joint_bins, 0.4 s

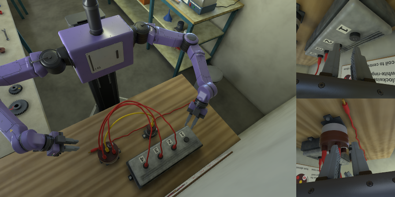R joints 67 97 105 117 104 71 90, 426 -324 172, 19 60 -78, -97 21 -7, 24. L joints 80 58 95 85 93 64 118, 623 236 158, 31 -55 -78, 89 46 3, 24. Torso joints 758. Base. Camera 775 -194 988, -42 33 -85, 53 85 7

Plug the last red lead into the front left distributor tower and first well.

130 126 135 158 64 144 144 65 159 135 104 132 88 176 107 65 128 128 128 128
